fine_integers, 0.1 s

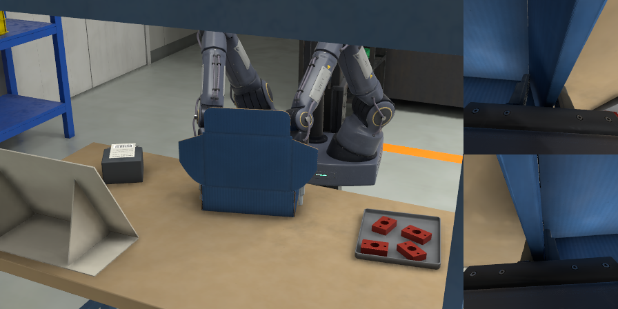R 561 -204 28, 45 6 -89, -13 99 0, 9. L 531 37 33, 45 5 -89, -12 99 -1, 35. Base. Camera 2113 363 860, -88 -28 -39, -29 96 -1
56105,-20433,2795,-1756,26637,385,946,53071,3747,3265,-1680,26636,305,3471,0,0,0

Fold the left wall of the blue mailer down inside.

56104,-20694,2783,-1770,26641,380,803,53046,4071,3288,-1754,26660,501,886,7,2,0
